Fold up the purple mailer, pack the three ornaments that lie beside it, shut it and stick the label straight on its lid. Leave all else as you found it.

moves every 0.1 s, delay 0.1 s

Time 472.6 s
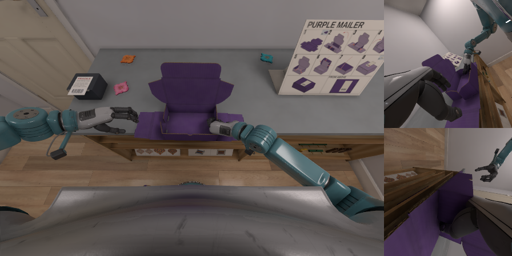C563 R525625322497562579400499498000t515538624i522550625m506550624e603595239 L441602304546587517422549460056t515489624i521418625m504417625e363539238 E500563

L492509498502500496500e501519486
L489510498503499496500e501520481
L487510498503498496500e502520480
L490509498502499496500e503519484
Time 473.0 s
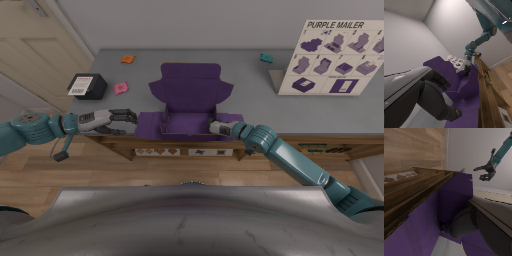C563 R525625322497562579400499498000t515538624i522550625m506550624e603595239 L440604303552583519425555463056t515489624i521418625m504417625e364544235 E500563

L494507499502500497500
L495507499502500497500
L494511497503499495500e507524485
L492522494505498491500e517546473
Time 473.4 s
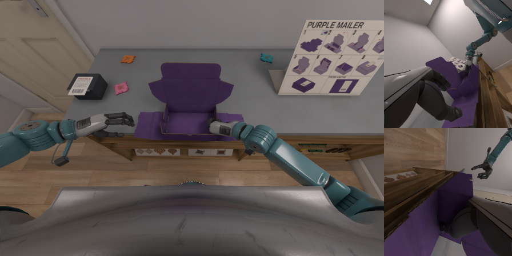C563 R525625322497562579400499498000t515538624i522550625m506550624e603595239 L436607303556580522429560464056t515489624i521418625m504417625e365551229 E500563

L492532490508497487500e530563465
L495537488510496485500e541566466
L498539487510495485500e548561473
L499540487509494486500e551555482
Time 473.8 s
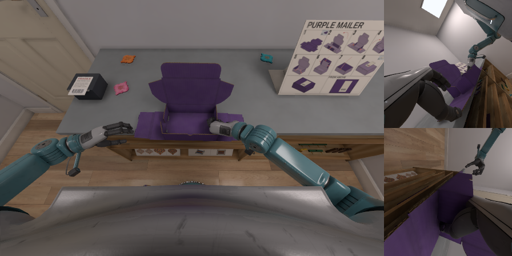C563 R525625322498562579400499498000t515538624i522550625m506550624e603595239 L434618299567566533442575469056t515489624i521418625m504417625e376574217 E500563

L500540487509494486500e553548492
L501541488509494486500e552543504
L502541491508495488500e548536516
L504538497505497492500e537527525
